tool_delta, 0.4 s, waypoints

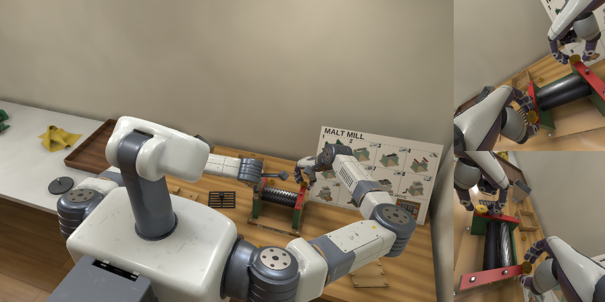R 253 906 917, 0 100 -1, -53 1 85, 31, tips 15 24 125, 24 69 125, 6 69 125, -10 40 66, -22 39 59. L 77 904 875, 1 100 0, -13 0 -99, 29, tips 15 -25 124, 23 -69 125, 6 -69 125, -10 -40 66, -21 -39 59. Base. Camera 1780, -2 63 78, 100 3 0

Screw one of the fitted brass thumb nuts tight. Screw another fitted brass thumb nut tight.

R500500500499499425501t500500500i500500500m500500500r500500500l501500499 L501500501500499425501t500499500i500500500m500500500r500500500l500500500 B500500500
